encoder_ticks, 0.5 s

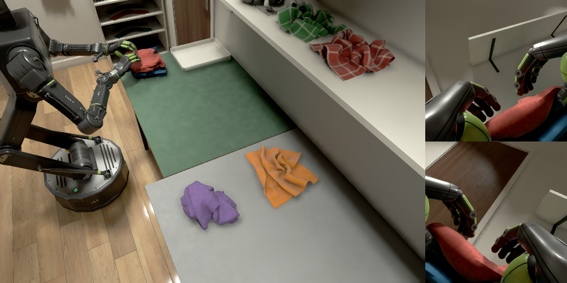R joints 29 28 -69 108 -64 -43 97, 498 28 888, 79 38 -47, 43 20 88, 43, tips 15 18 124, 21 77 126, 4 75 125, -12 73 121, -28 77 109. L joints 4 36 -27 109 8 5 27, 503 113 886, 72 -51 -48, -40 26 -88, 42, tips 15 -19 123, 21 -77 125, 4 -75 124, -13 -73 122, -28 -75 110. Torso joints 386. Base. Camera 301 -1391 1803, 28 59 -76, 90 -43 0
2376,2364,1261,3274,1320,1557,3147,43,15,18,124,21,77,126,4,75,125,-12,73,121,-28,77,109,2093,2460,1743,3286,2134,2108,2357,42,15,-19,123,21,-77,125,4,-75,124,-13,-73,122,-28,-75,110,386,0,0,2048

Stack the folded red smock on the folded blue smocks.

2379,2365,1262,3279,1329,1557,3139,42,15,18,124,21,76,126,4,76,125,-13,75,122,-27,78,110,2093,2463,1745,3294,2136,2101,2358,46,15,-15,125,21,-76,125,4,-76,125,-13,-75,122,-28,-78,109,386,0,0,2048
